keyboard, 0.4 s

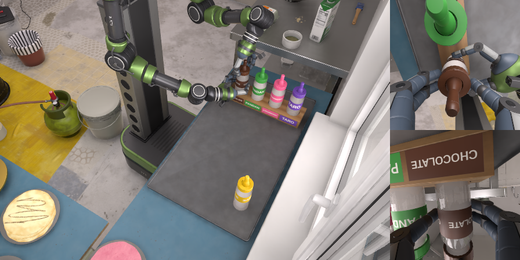R 201 1038 1064, 65 21 73, -75 0 66, 48, tips 0 -33 145, 12 32 146, -12 32 146. L 204 967 1069, 0 100 0, -70 0 -71, 46, tips 0 32 145, 12 -31 146, -12 -31 147. Base. Camera 1137, -1 79 61, 100 1 0

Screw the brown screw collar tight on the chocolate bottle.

R> x15 L> q42 z8 thumb 0 4 0 index 0 -3 0 middle 0 -3 0
